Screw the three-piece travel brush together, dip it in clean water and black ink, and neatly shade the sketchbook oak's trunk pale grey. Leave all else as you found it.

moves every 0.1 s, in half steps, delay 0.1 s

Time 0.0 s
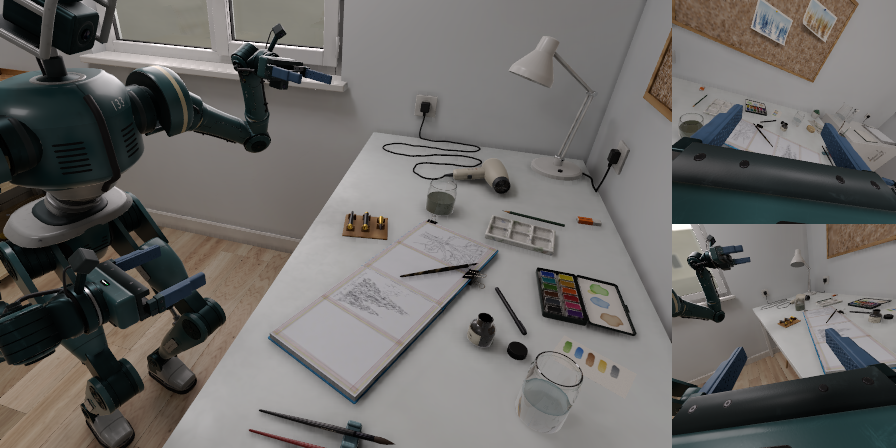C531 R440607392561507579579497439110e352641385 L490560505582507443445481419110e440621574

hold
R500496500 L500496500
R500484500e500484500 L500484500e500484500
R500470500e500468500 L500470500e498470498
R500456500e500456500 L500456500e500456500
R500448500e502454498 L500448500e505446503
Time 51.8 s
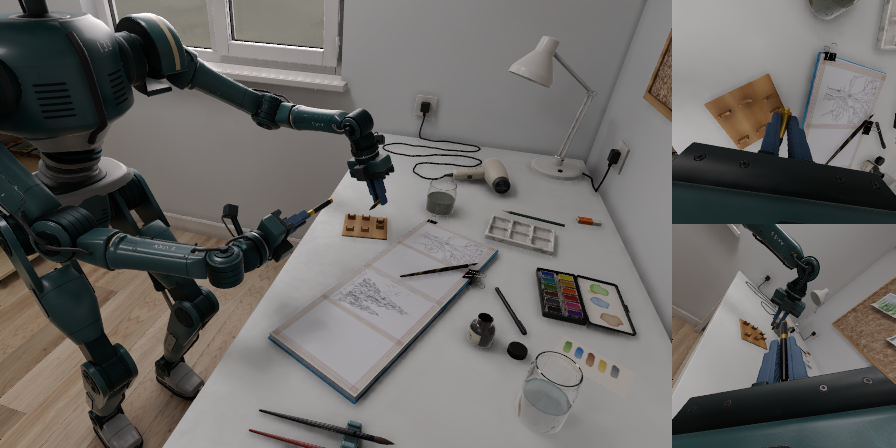C531 R486617447558500581539412473011e381609414 L533634497533594493557474422011e457591549

L479464485526586496500
L477466483526586496500
L475468482526586496500
L475470480523584494500
L474474478523586494500
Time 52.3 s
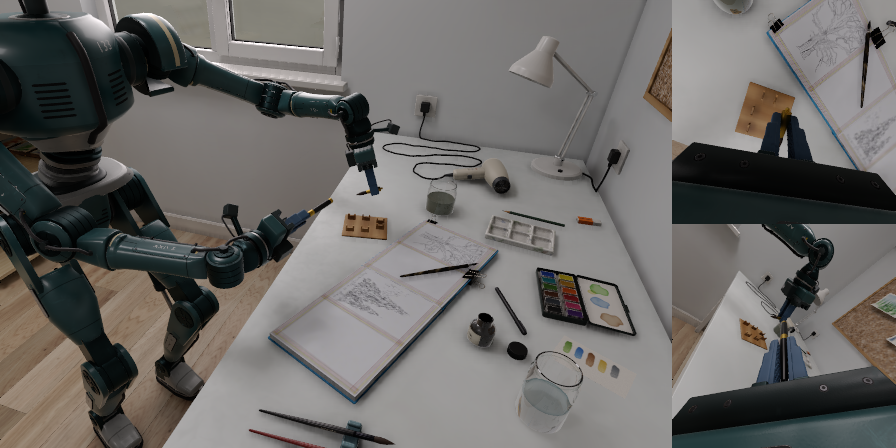C531 R486617447558500581539412473011e381609414 L527625493530595491483496402011e460584553

L472478478523586494500
L472480476521586495500
L472484476521586493500
L472486476521586493500
L472490476521586493500
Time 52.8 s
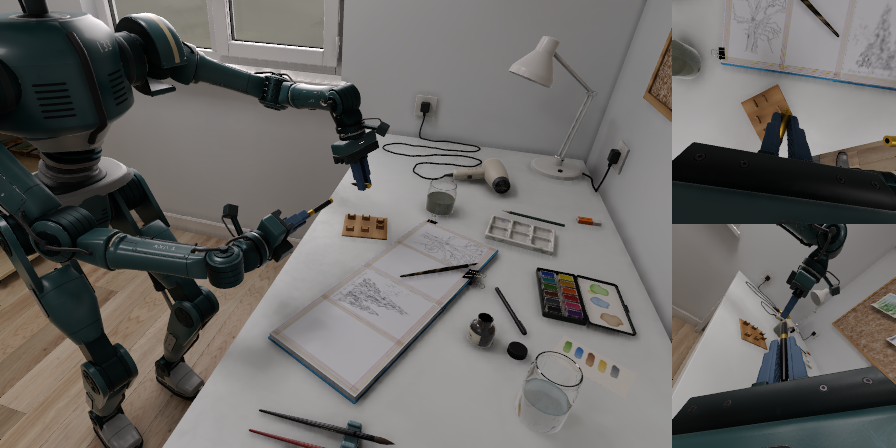C531 R486617447558500581539412473011e381609414 L520620487527595487419515443011e461580554

L472490474521586491500
L472494474521586491500
L471496472519586491500
L471498470517582491500
L470500466515574492500
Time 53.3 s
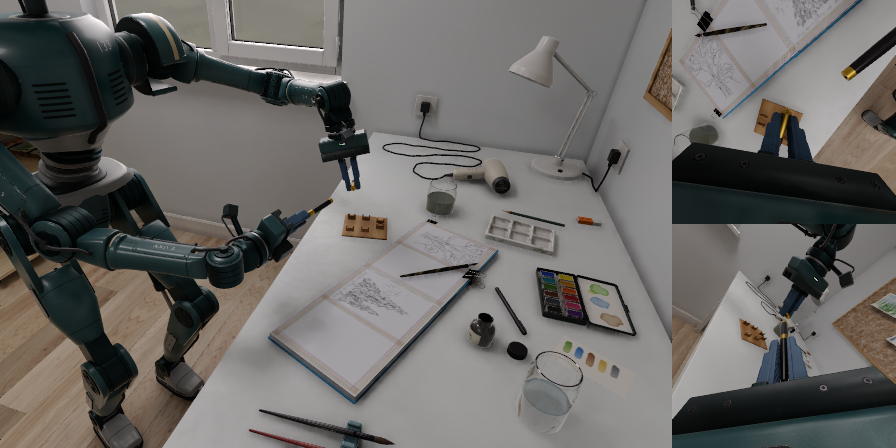C531 R486617447558500581539412473011e381609414 L512618480524596485405527519011e462577553

L470502466513558494500
L473504468510540496500
L480504473506522497500
L487502482
L494500491500502500500
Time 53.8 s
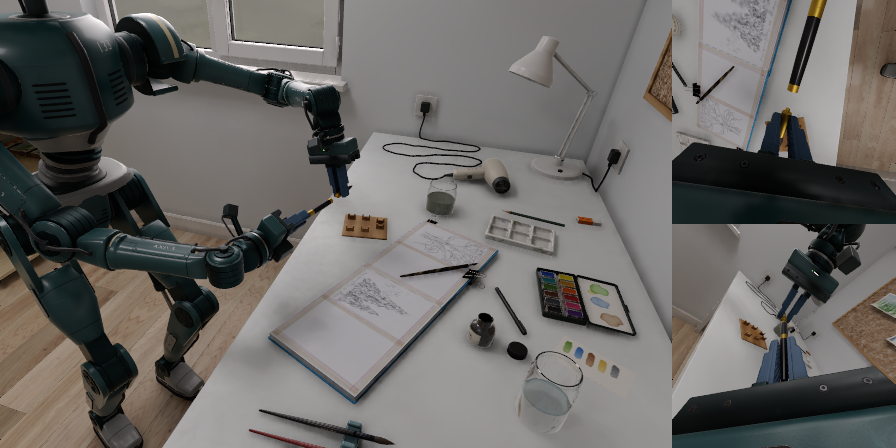C531 R486617447558500581539412473011e381609414 L506619472522596484422527556011e464578549

hold
L500500500
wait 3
R505500505
R508500513
R508498515
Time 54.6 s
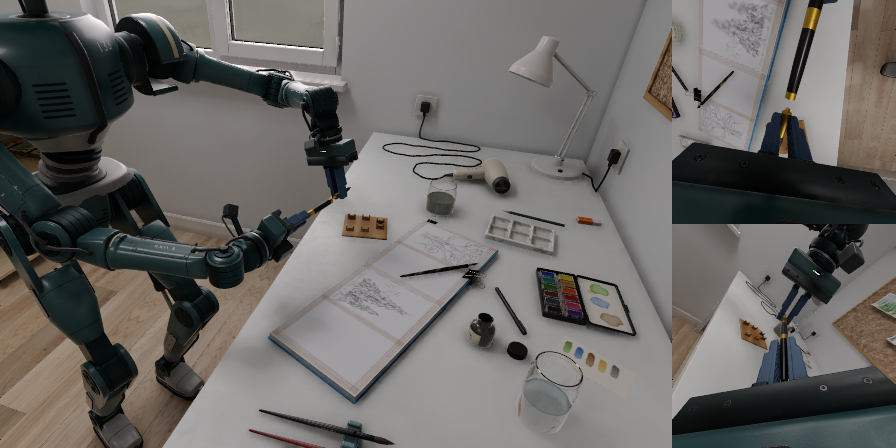C531 R487617448558500581539412473011e382609415 L505619472522596484422527556011e464578549

R508500511
R507500509
R505500507505500507500
R503500506528500538500
R502500502554500574500
